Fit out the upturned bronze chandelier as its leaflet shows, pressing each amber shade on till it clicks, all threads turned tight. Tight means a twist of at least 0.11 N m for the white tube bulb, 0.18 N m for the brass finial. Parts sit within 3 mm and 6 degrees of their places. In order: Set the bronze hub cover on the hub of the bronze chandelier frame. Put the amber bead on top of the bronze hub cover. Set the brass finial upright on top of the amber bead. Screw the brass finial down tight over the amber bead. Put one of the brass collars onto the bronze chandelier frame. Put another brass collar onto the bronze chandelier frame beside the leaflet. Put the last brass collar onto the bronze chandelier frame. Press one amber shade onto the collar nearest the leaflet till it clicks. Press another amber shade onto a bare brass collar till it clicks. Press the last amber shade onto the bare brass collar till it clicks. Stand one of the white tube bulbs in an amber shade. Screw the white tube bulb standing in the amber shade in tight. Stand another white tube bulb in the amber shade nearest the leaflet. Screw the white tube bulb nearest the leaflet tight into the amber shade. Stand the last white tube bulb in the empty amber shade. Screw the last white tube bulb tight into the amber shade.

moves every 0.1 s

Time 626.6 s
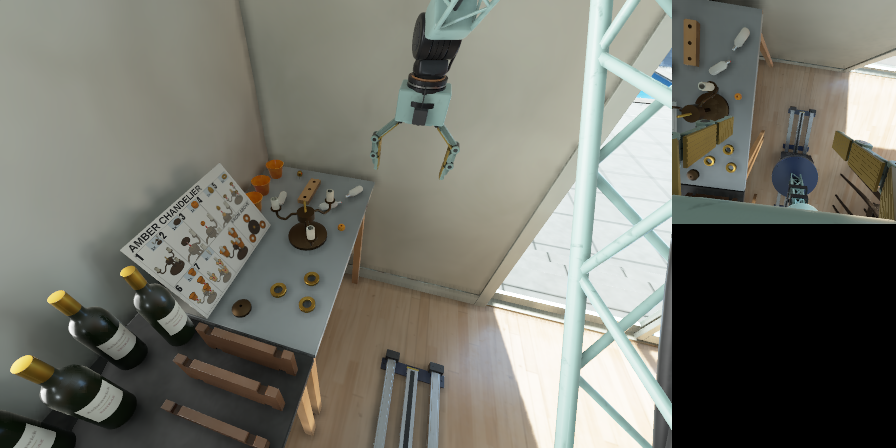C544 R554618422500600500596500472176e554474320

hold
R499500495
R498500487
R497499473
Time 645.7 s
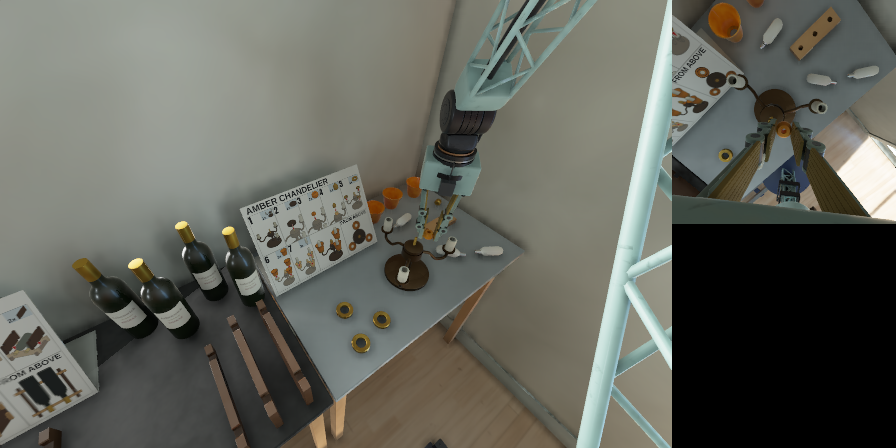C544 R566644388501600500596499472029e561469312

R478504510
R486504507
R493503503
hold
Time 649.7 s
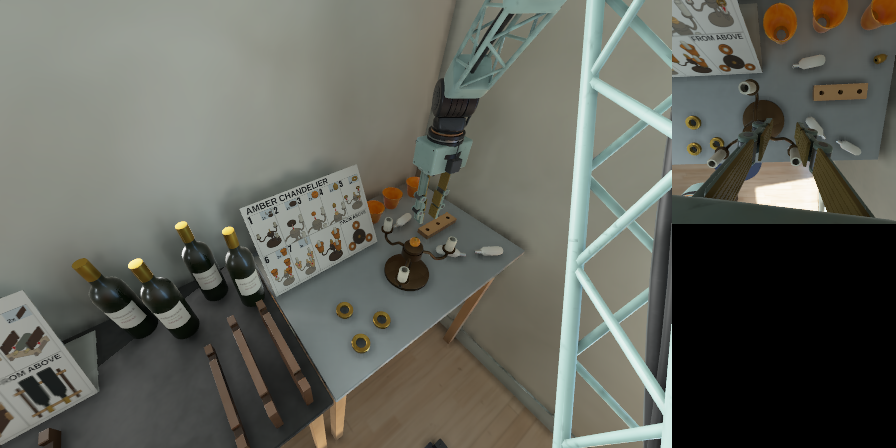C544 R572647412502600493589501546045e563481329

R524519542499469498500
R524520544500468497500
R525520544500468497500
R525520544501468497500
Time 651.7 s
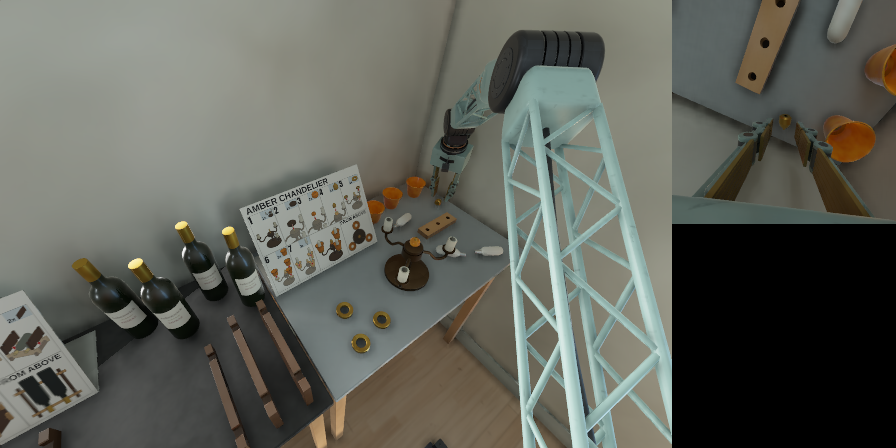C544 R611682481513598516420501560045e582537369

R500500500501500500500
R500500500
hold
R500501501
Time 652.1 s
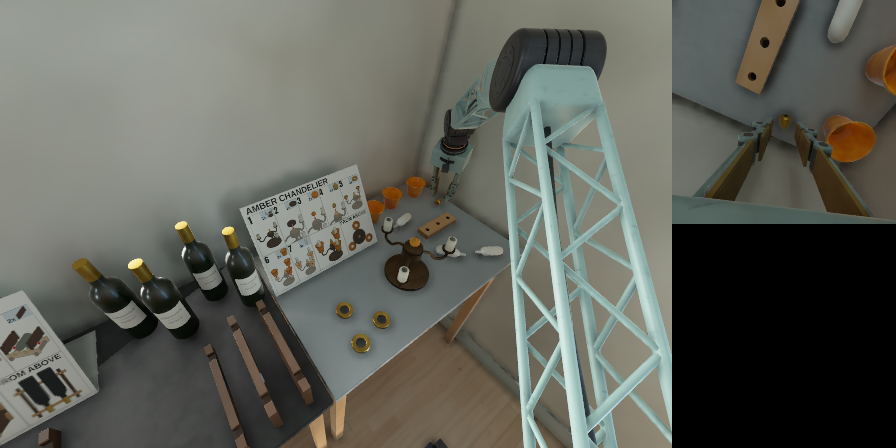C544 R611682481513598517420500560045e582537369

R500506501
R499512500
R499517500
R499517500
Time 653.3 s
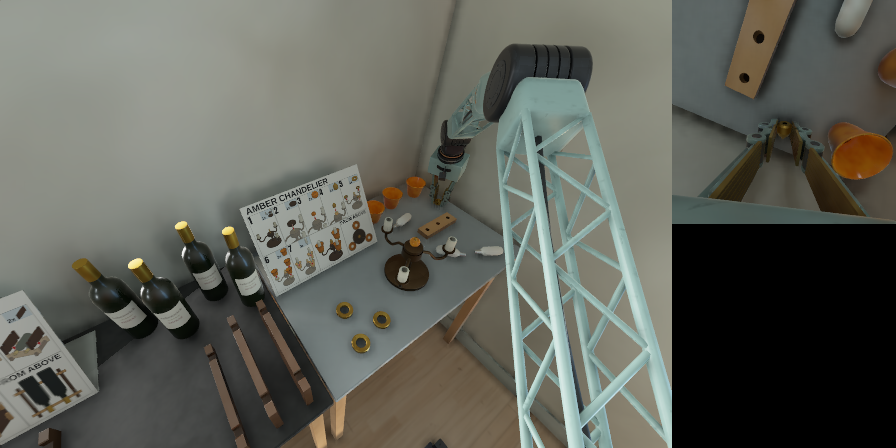C544 R611691481513598517420500560025e582542371

hold
hold
R500500500500500500496
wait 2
R500493500
R500486500501500500500
R500476500503501498500
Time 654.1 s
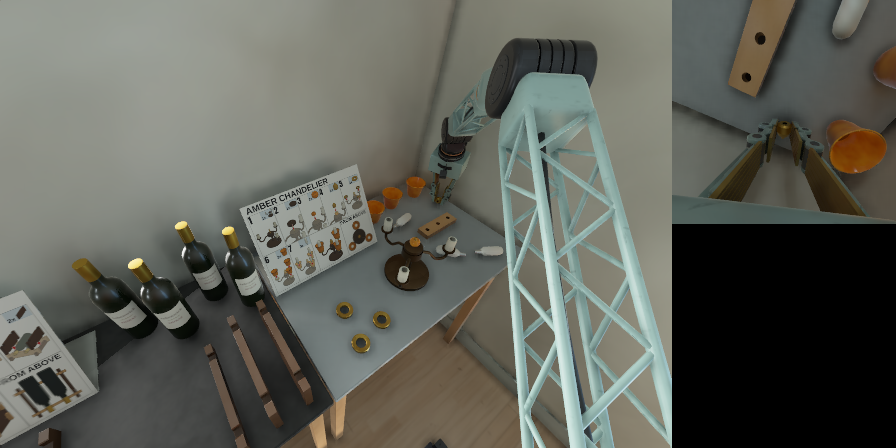C544 R611687482513598518420500560025e582540370

R499469499505502496500
R497458496507504494500
R496449493509506492500
R493448490509507490500
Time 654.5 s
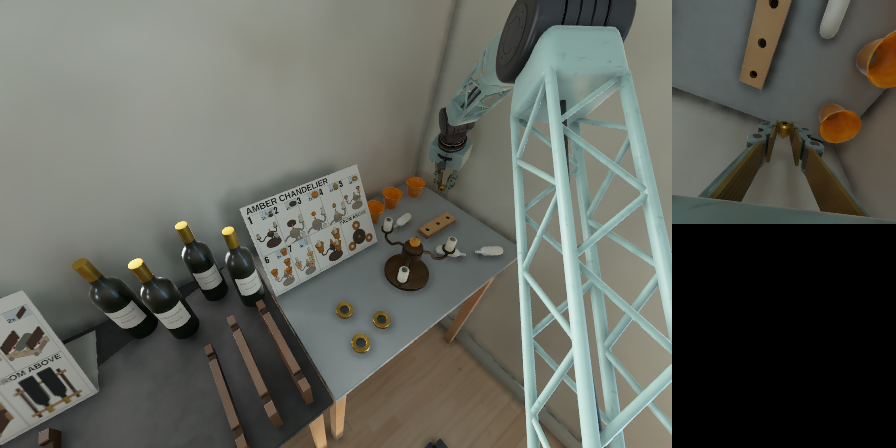C544 R610669480523593529424498565025e577523363

R490453488509508490500
R489460485508508490500
R488466482507508490500
R487470481507508490500
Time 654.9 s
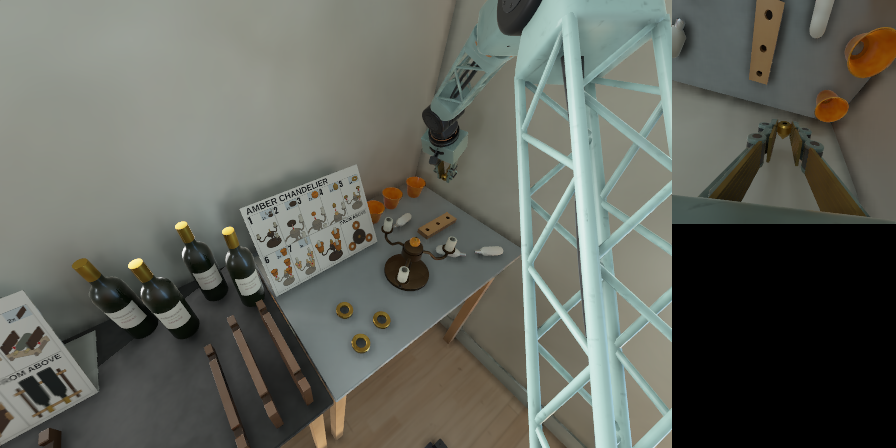C544 R605653473538584538431499572025e567506352

R484474478506509490500
R482477474506509490500
R480480471506510490500
R476482465506511489500
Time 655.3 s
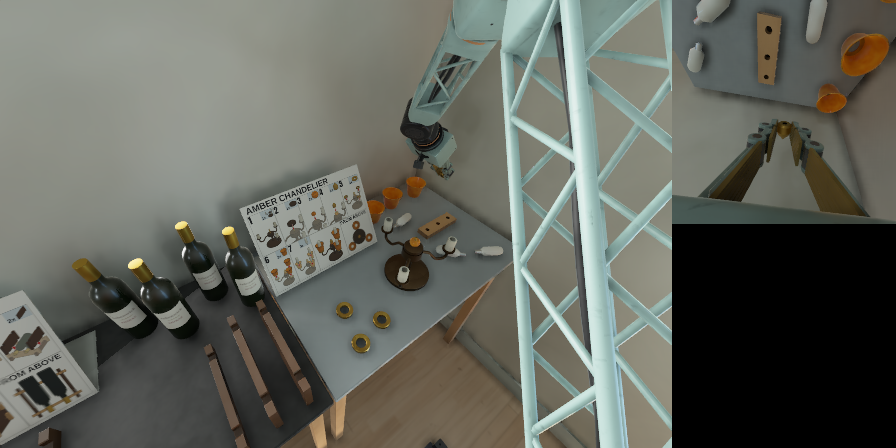C544 R597643461553574541440498580025e555497345

R472483459507512487500
R471486456507512485500
R471489455507511484500
R472493454506510484500
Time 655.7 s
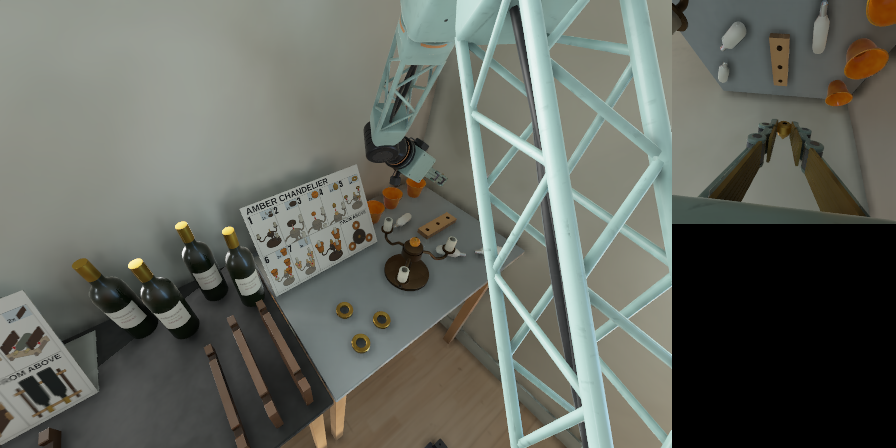C544 R585637443570558541451498587025e538492340

R472495453507510483500
R473499452507509482500
R474501452506508481500
R475504451506507481500
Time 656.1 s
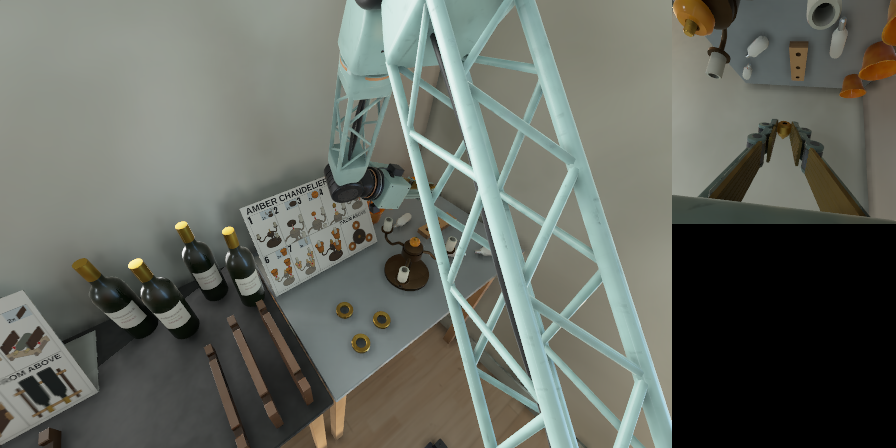C544 R574637423584536540458499591025e519498342

R475507451507507480500
R476509452507506480500
R477511454507506480500
R478513456507505480500
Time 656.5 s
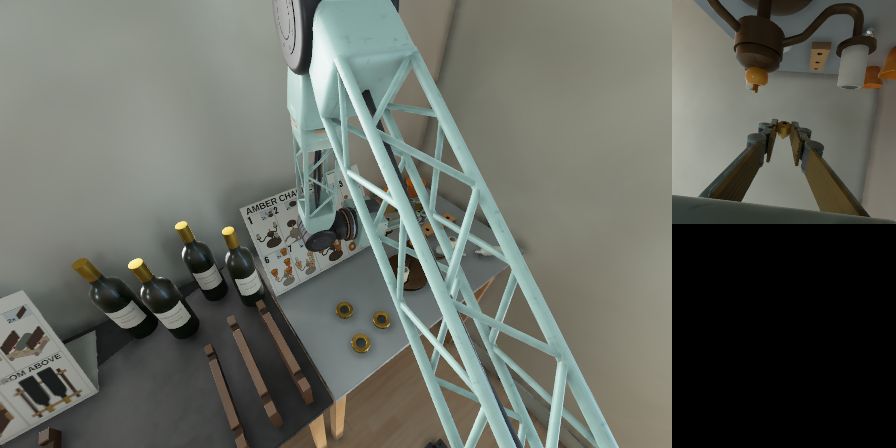C544 R564640403592509538462499593025e499515347

R479515460506505480500
R483518466506506481500
R487520474506506483500
R492518484504505487500
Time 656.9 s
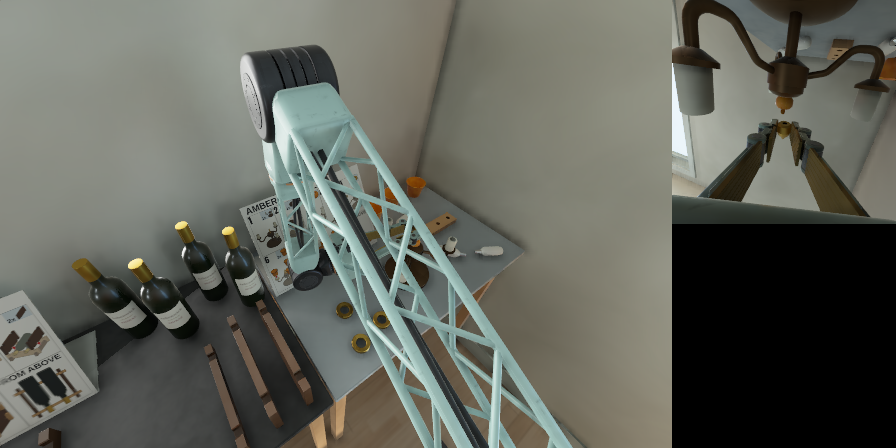C544 R557648390593484532467500594025e483540355

R496513492502503492500
R500506497501502497500
R500502499
R500500500
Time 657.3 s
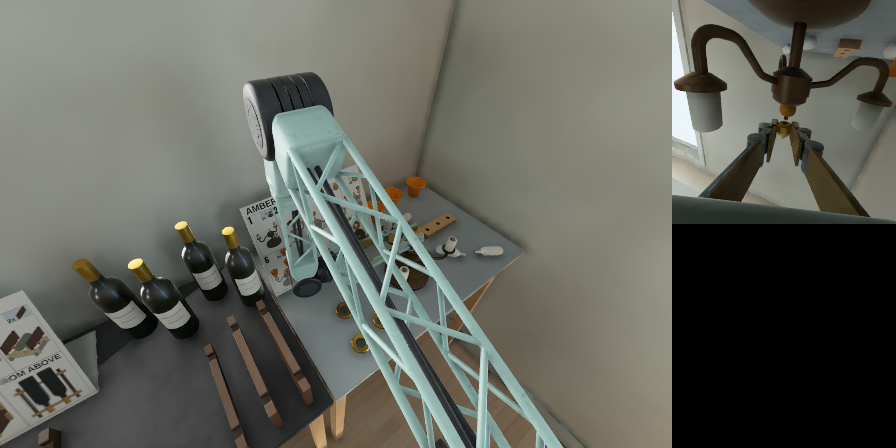C544 R556650389593479530469500595025e481550358

hold
hold
R501503501
R501506502
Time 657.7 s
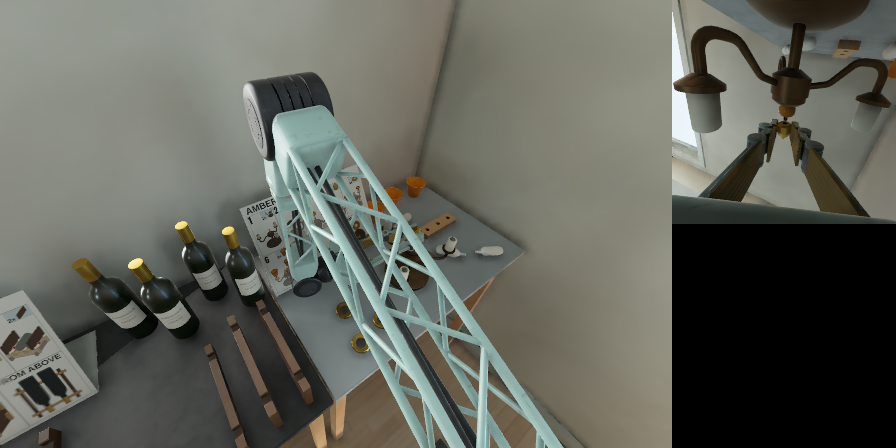C544 R557651389593479530469500595025e481550358

R501507501
R500506500
R500506500
R500507500
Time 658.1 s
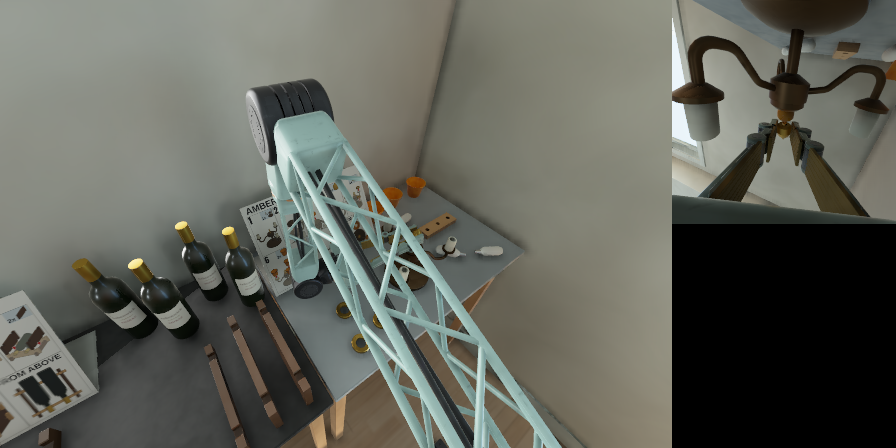C544 R557653390593479530469500595026e481553360

R500506499500500501505
R499503500
hold
hold
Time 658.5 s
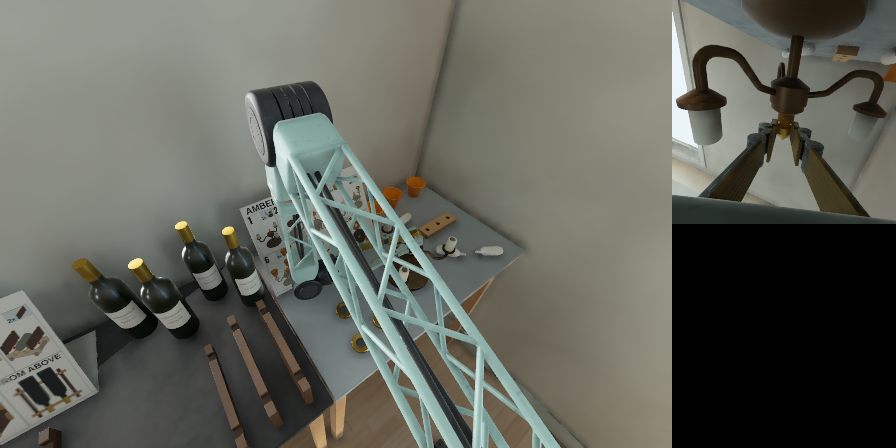C544 R557654389593479530470499595025e481554360

hold
hold
R500500501500500500514
hold
hold
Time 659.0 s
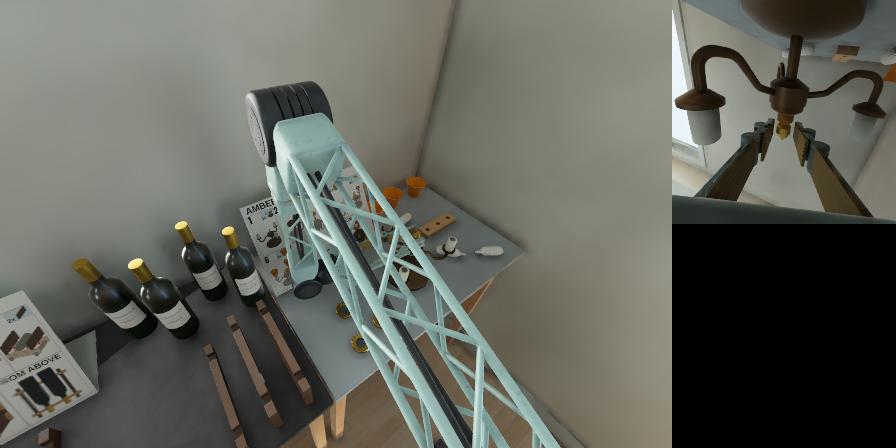C544 R557654389593479529470499595039e481554360

hold
R500499500498499505500
R500498500495499513500
R500496499494499519500
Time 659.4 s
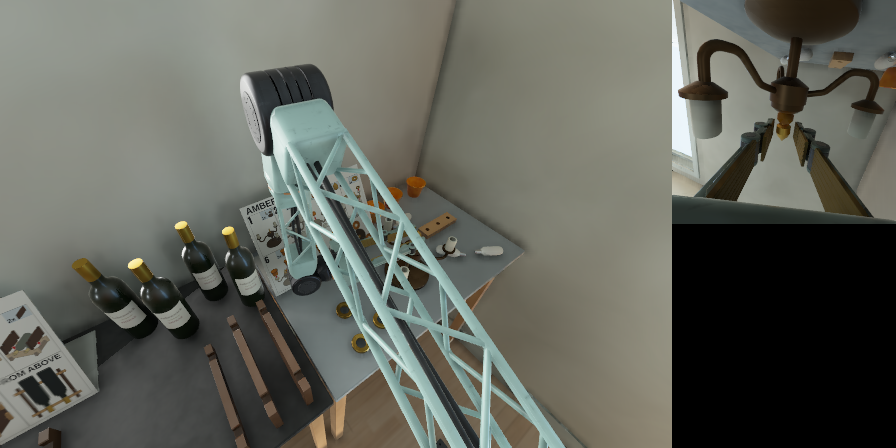C544 R557653390594490532468500595039e481547357

R500496500493499523500
R501496500492499524500
R501496499491499524500
R500497500491499524500
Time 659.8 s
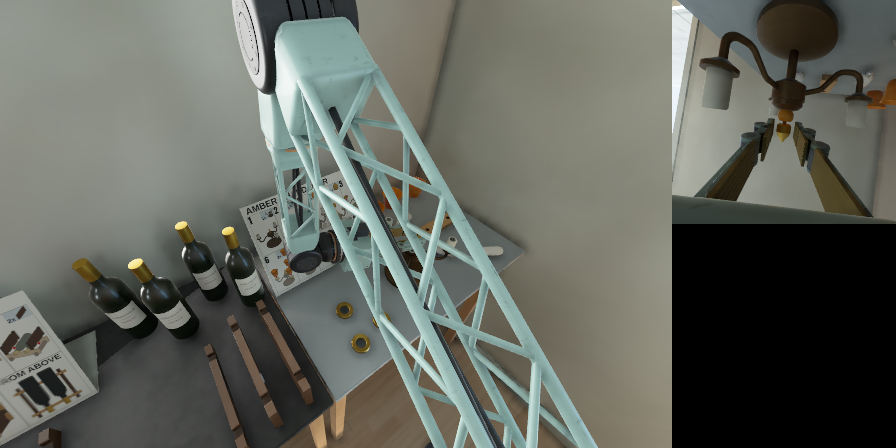C544 R557652389591524533466500594039e488519345

R500496500492500524500
R501496500491500524500
R502497501491499525500
R503497500490499527500
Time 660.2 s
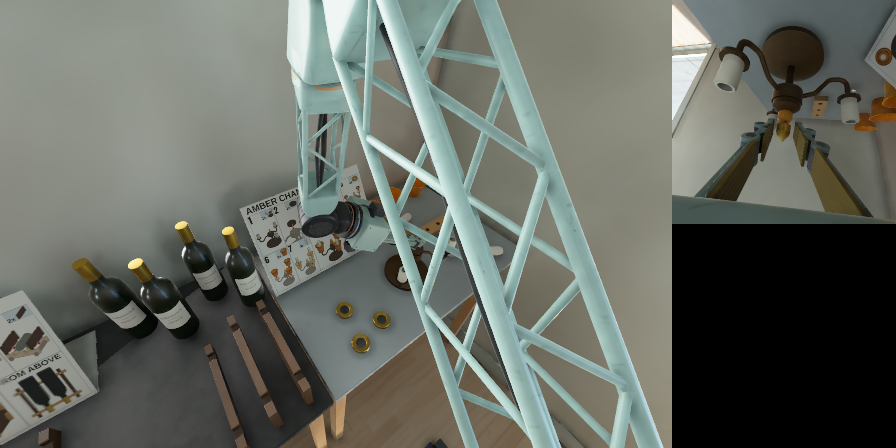C544 R557651389578556529465500594039e504495333

R503497500490499528500
R503497501490499528500
R503497501490499527500
R503498501490498525500
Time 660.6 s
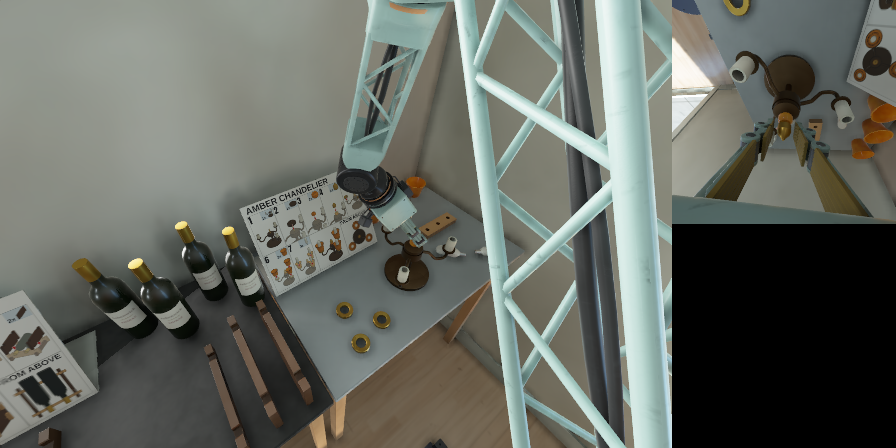C544 R558650390551583520463500593039e526477320

R503499501492497522500
R503499501493496518500
R503499501494495515500
R503501501494494514500
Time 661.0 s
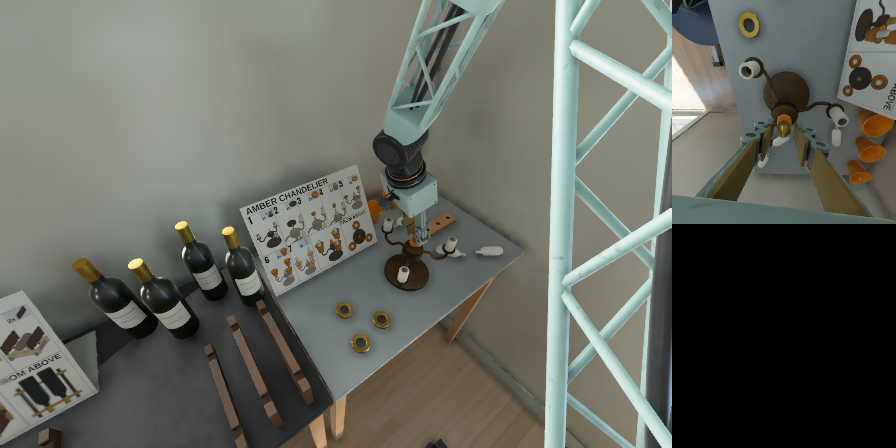C544 R559649390529595514457500590039e541470315

R503501500494494512500
R502500500494493511500
R501501500494491510500
R502501500494488509500
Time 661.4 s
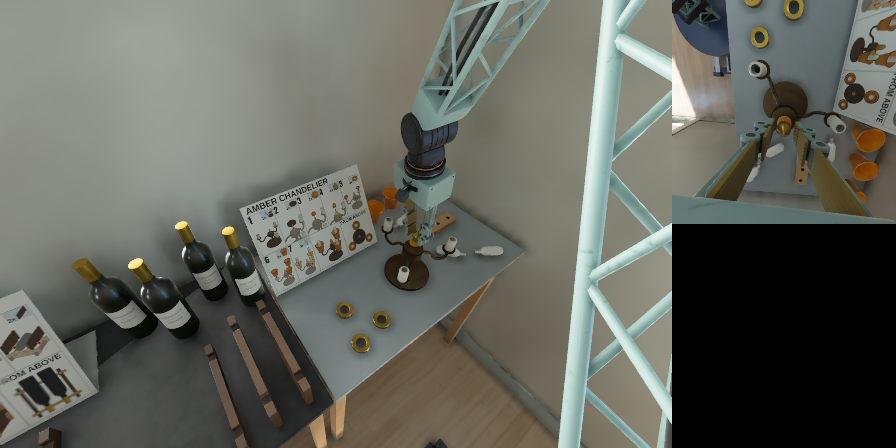C544 R560649390513599508447500585039e550470314

R502501500494485509500
R501501500495481508500
R501501500495477506500
R500500500496472504500
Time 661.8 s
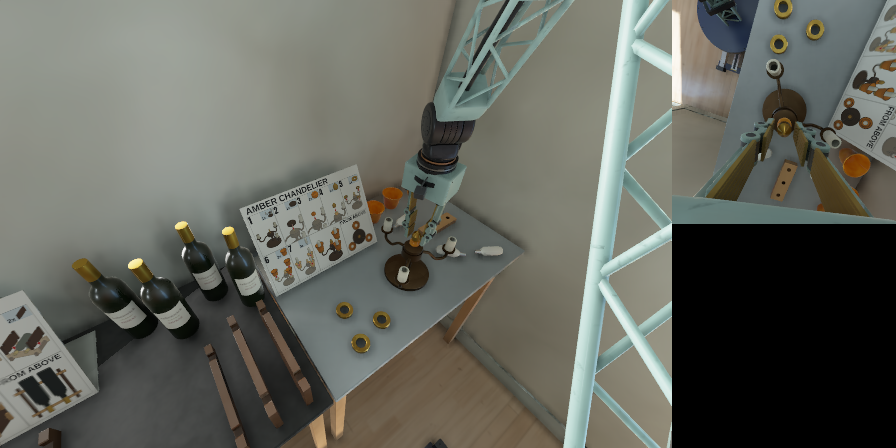C544 R560649390502600503424500565039e556471316

R500500501497468502500
R501500499498471501500
R500501500499477501500
R500501500499486501500
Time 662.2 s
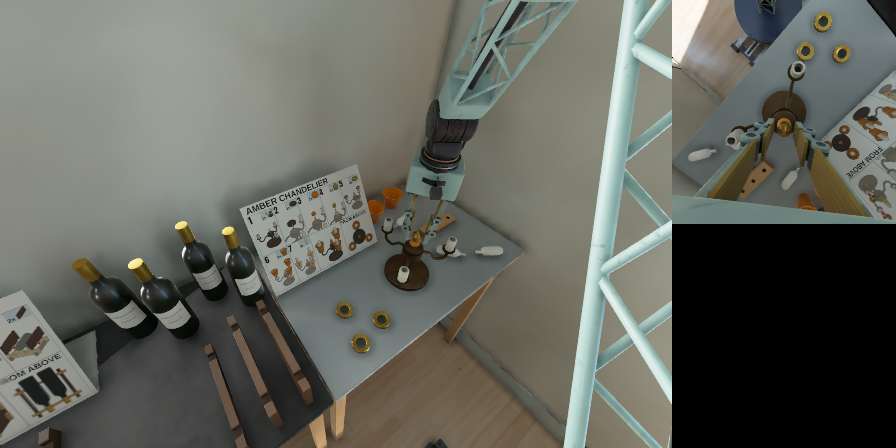C544 R560649390500600500405500532039e558472317

hold
hold
hold
R500500500500500500479
hold
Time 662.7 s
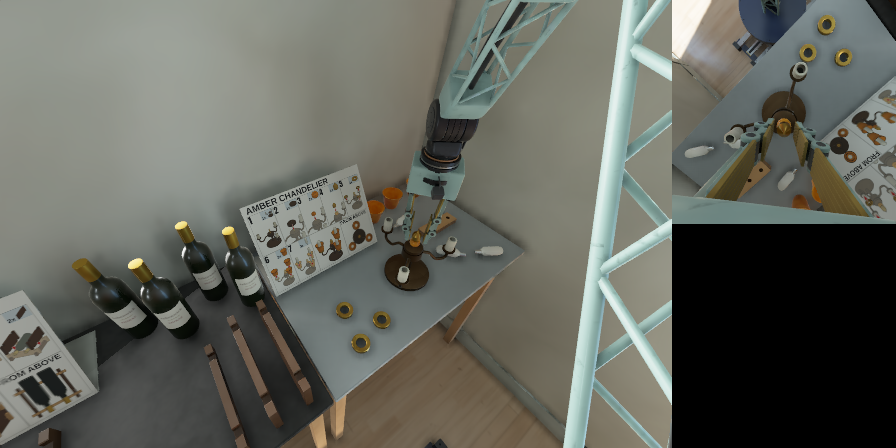C544 R560649390500600500405500530039e558472318

hold
hold
hold
hold
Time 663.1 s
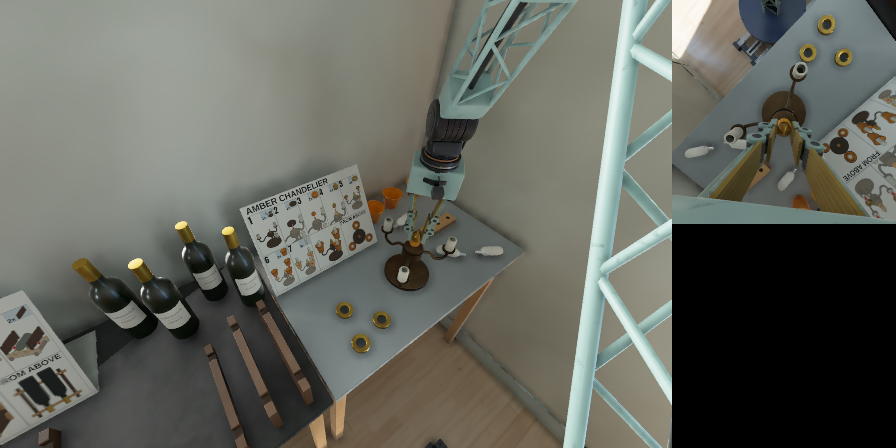C544 R560649390500600500405500530026e558472318

R500500500500504500500
R500500500500519500500
R500500500500533500490
R500500500500540500500
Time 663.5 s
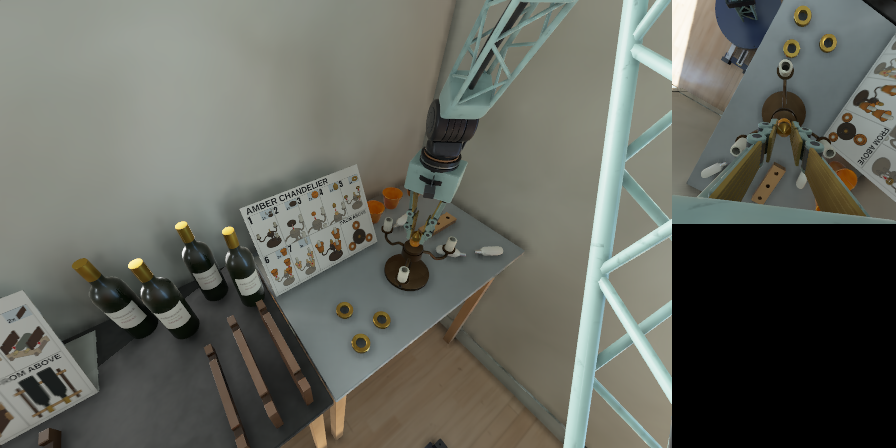C544 R560649390500600500419500559026e558472318

R500500500500542500500
R500500500500542500500
R500500500500541500500
R500500500500541500500
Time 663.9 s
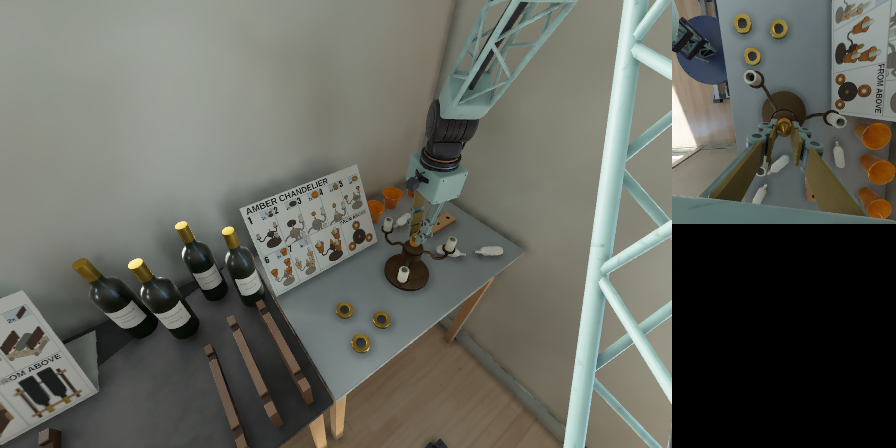C544 R560649390500600500468500595026e558472318

R500500500500542500500
R500500500500542500500
R500500500500542500500
R500500500500541500500
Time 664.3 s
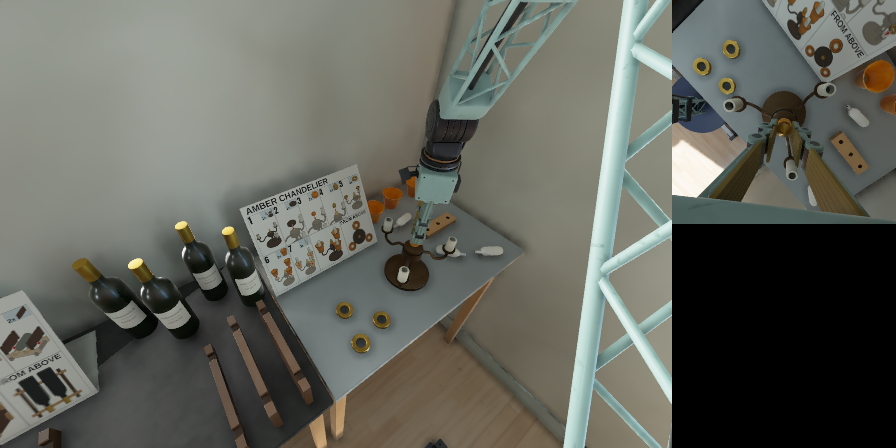C544 R560650390500600500529500596026e558472317

R500500500500541500500
R500500500500541500500
R500500500500542500500
R500500500500542500500
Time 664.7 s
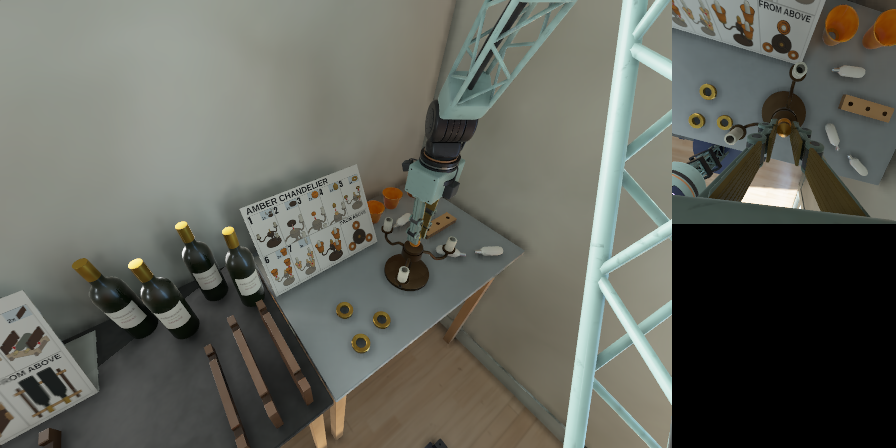C544 R560650390500600500579500561026e558472317

R500500500500542500500
R500500501500541500500
R500500501500541500500
R500500500500542500500
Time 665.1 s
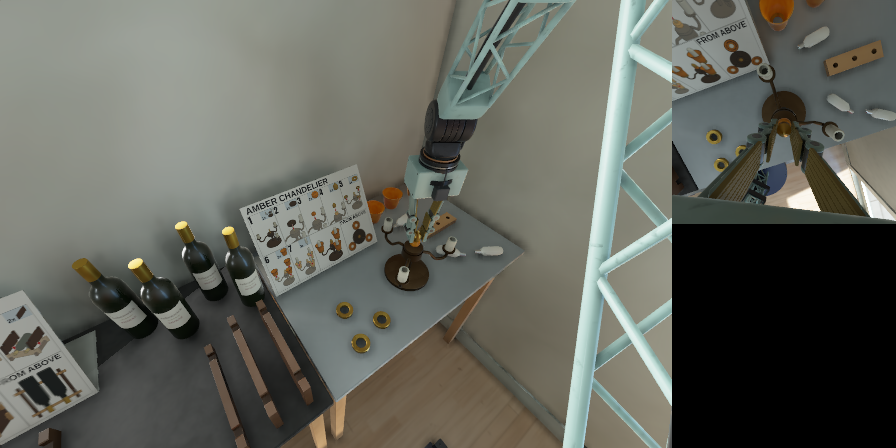C544 R560650390500600500600500504026e557472318

R500500500500542500500
R500500500500541500500
R500500500500541500500
R500500500500542500500
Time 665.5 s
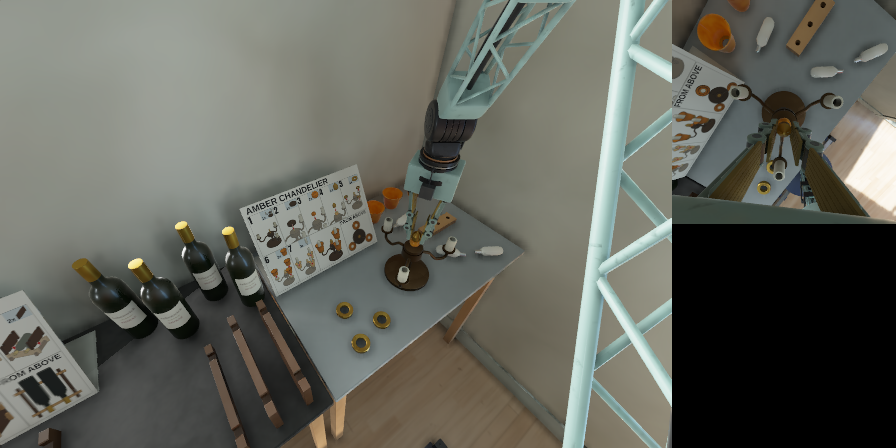C544 R560650390500600500584499446026e557472318

R500500500500542500500
R501500500500541500500
R501500500500541500500
R500500500500542500500
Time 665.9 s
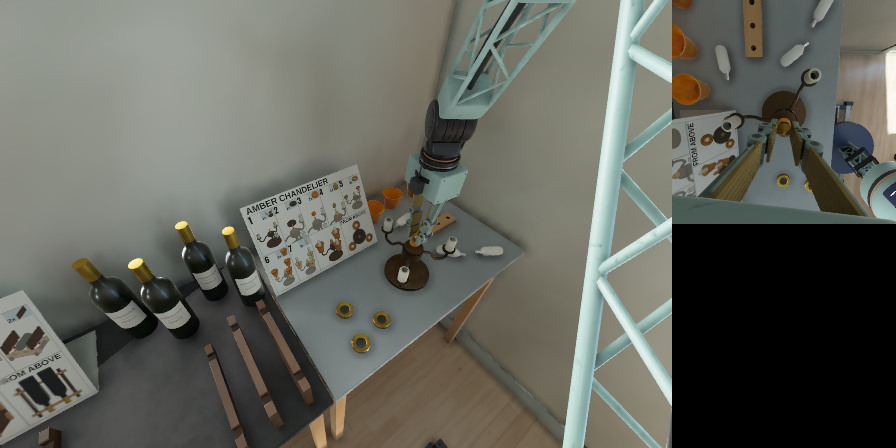C544 R560650390500600500538500407026e558472318

R500500500500542500500
R500500500500541500500
R501500500500541500500
R501500500500542500500
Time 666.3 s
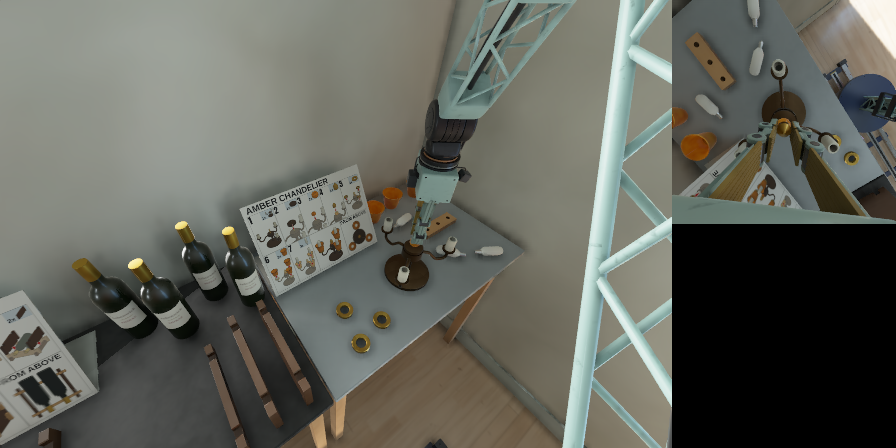C544 R560650390500600500477499403026e558472318

R500500500500542500500
R500500500500541500500
R500500500500541500500
R501500500500542500500
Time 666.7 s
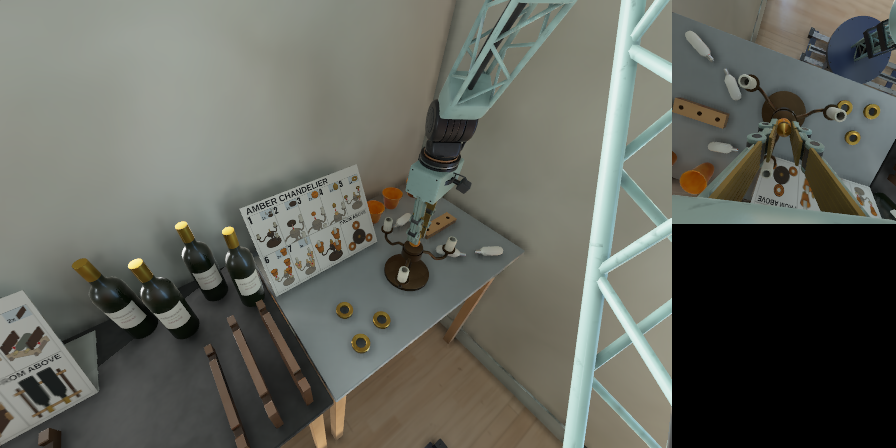C544 R560650390500600500425500434026e558472318

R500500500500542500500
R500500500500541500500
R500500500500531500500
R500500500500514500500
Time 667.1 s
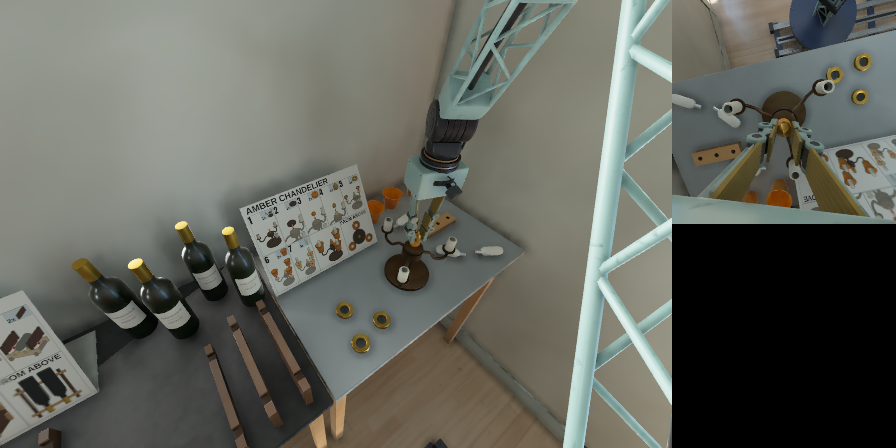C544 R560650390500600500402500478026e558472318

hold
R500500500500500500500
R500500500500500500510
hold
hold
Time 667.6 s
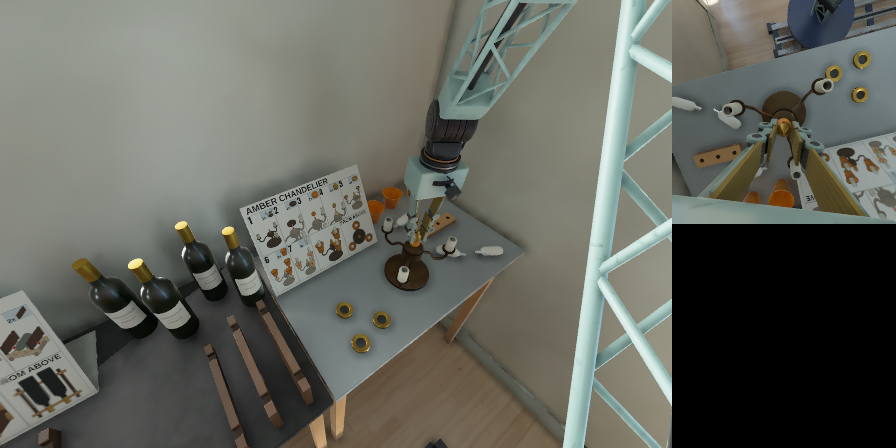C544 R560650390500600500402500479026e558472318

hold
hold
R500500500500490500500
R500500500500473500500
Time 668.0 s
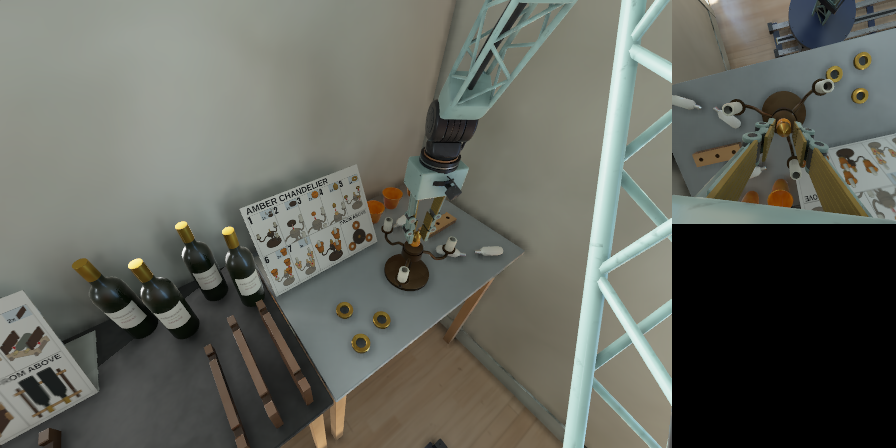C544 R560650390500600500404500474036e558472318

R500500500500461500500
R500500500500458500500
R500500500500458500500
R500500500500458500500
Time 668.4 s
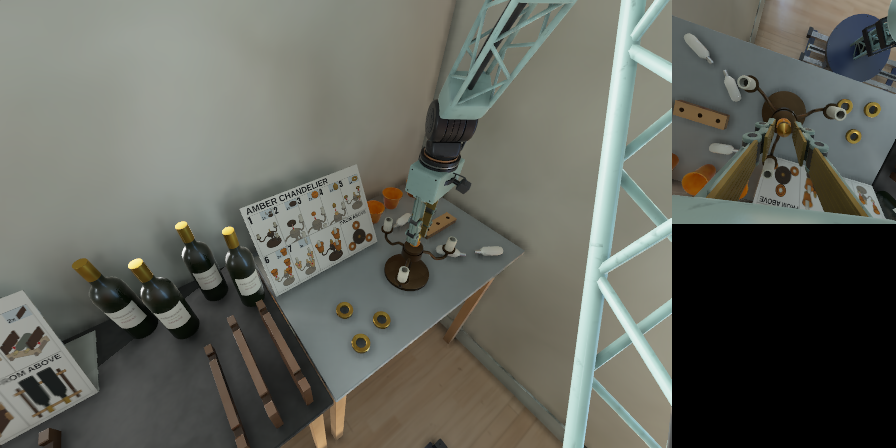C544 R560650390500600500435500424036e558472318

R500500500500459500500
R500500500500459500500
R500500500500458500500
R500500500500458500500
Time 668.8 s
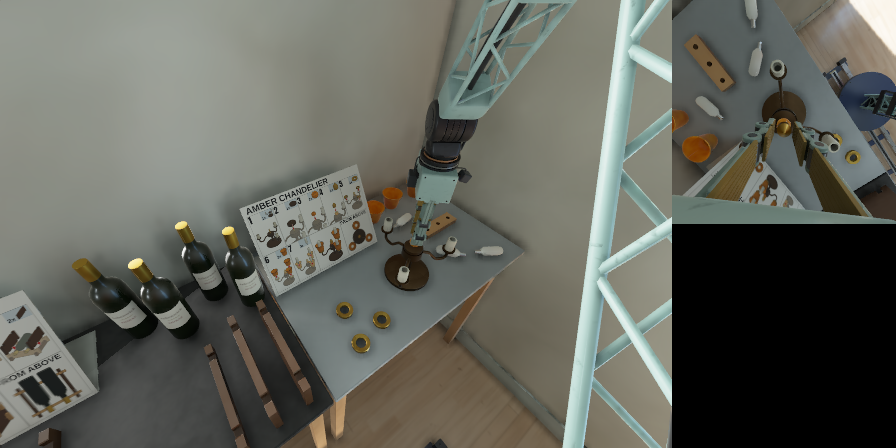C544 R560650390500600500491500400036e558472318

R500500500500459500500
R500500500500459500500
R500500500500458500500
R500500500500458500500
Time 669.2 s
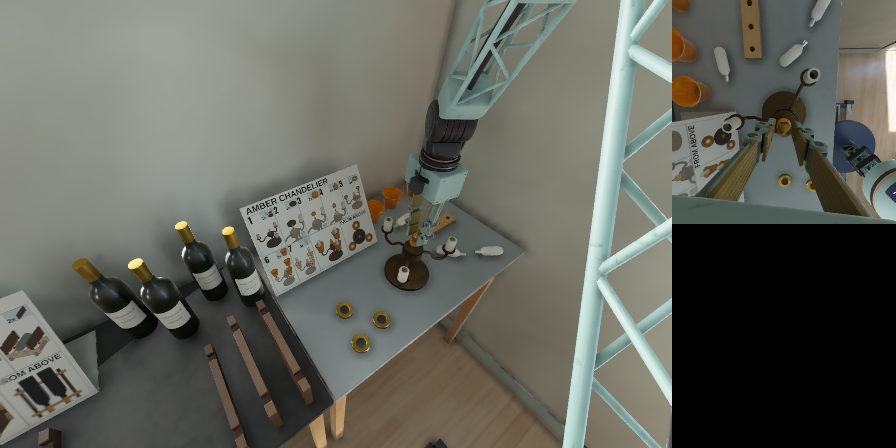C544 R560650390500600500550500413036e558472318

R500500500500458500500
R500500500500459500500
R500500500500459500500
R500500500500458500500
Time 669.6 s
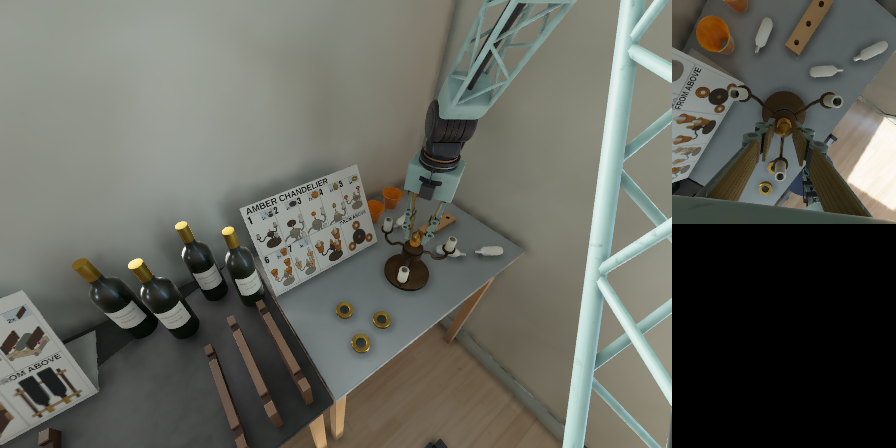C544 R560650390500600500591500458036e558472318

R500500500500458500500
R500500500500459500500
R500500500500459500500
R500500500500458500500
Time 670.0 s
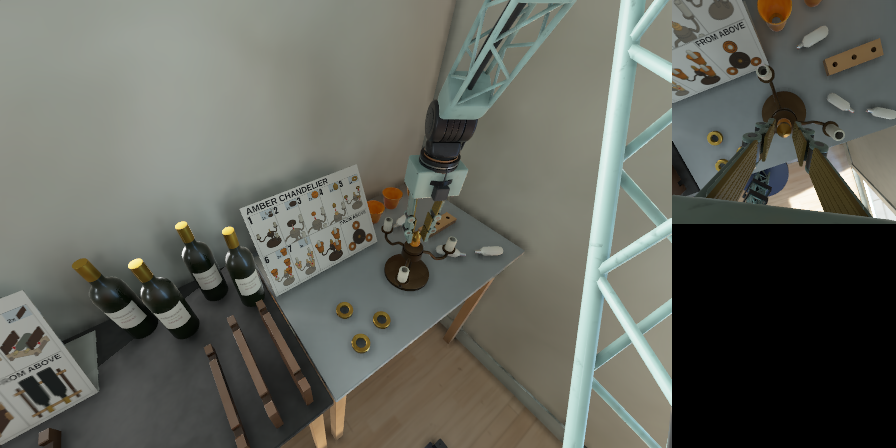C544 R560650390500600500598500518036e558472318

R500500500500458500500
R500500500500459500500
R500500500500459500500
R500500500500458500500
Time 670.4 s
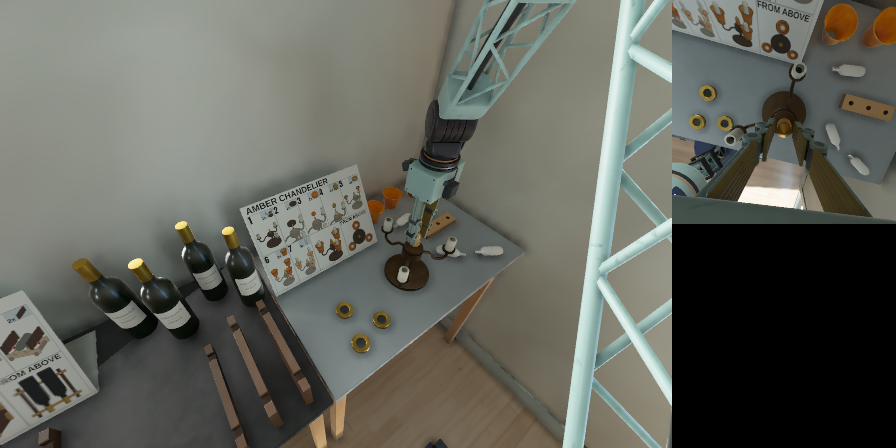C544 R560650390500600500570500572036e558472318

R500500500500458500500
R500500500500459500500
R500500500500459500500
R500500500500458500500
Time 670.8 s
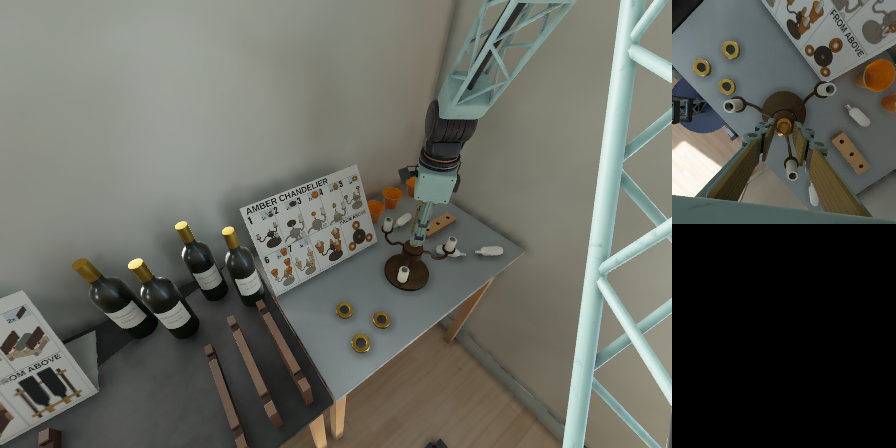C544 R560650390500600500515500599036e558472318

R500500500500458500500
R500500500500459500500
R500500500500459500500
R500500500500459500500
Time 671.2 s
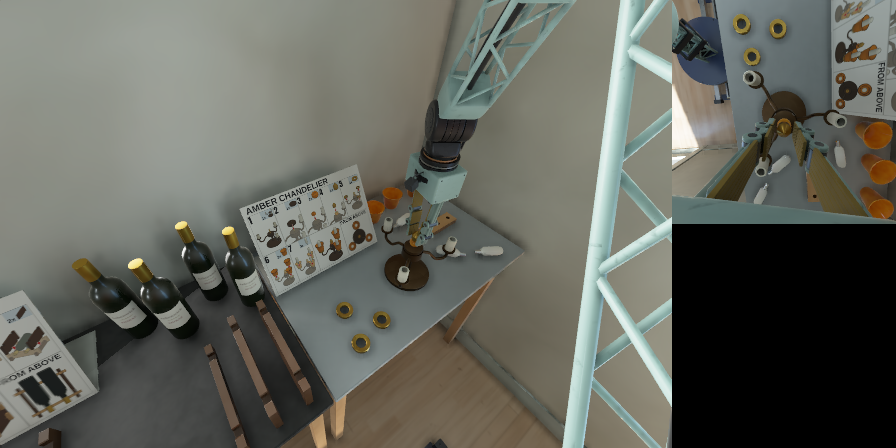C544 R560650390500600500455500589036e558472318

R500500500500472500500
R500500500500489500500
hold
R500500500500500500483
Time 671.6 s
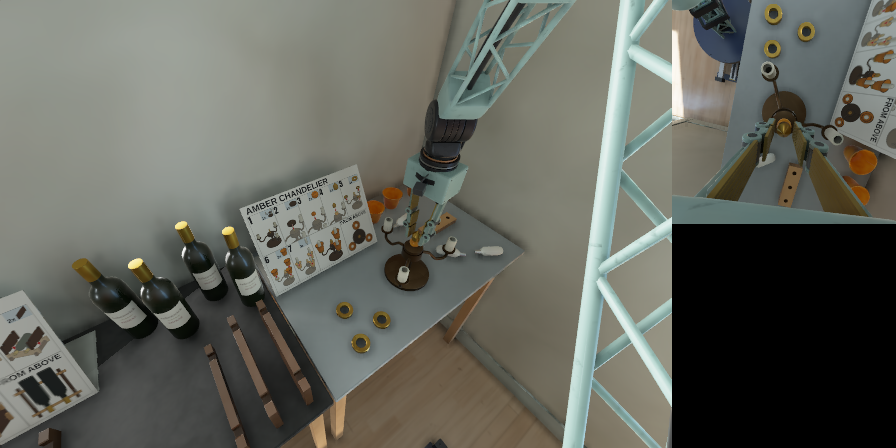C544 R560650390500600500434500575036e558472318

hold
hold
hold
R500500500500502500500
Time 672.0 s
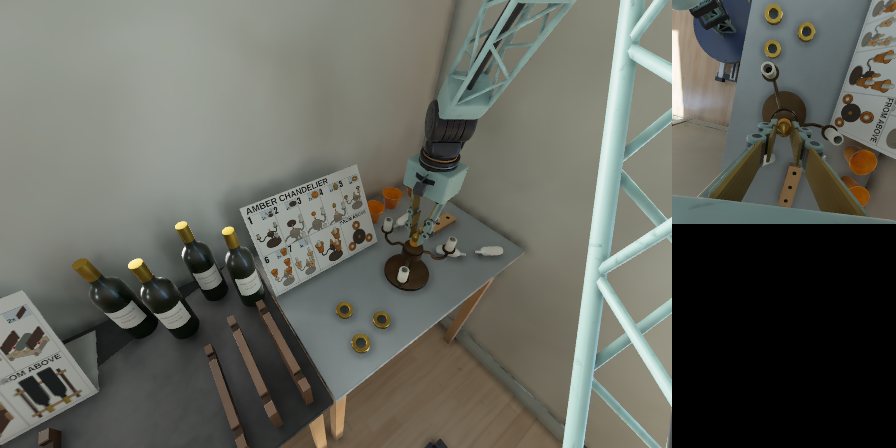C544 R560650390500600500434500575026e558472318

R500500500500514500500
R500500500500530500490
R500500500500540500500
R500500500500542500500
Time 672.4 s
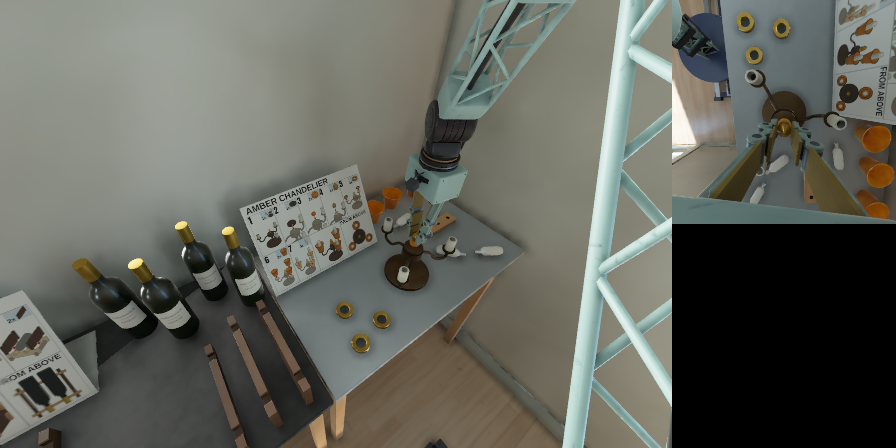C544 R560650390500600500466500594025e558472318

R500500500500541500500
R500500500500541500500
R500500500500542500500
R500500500500542500500
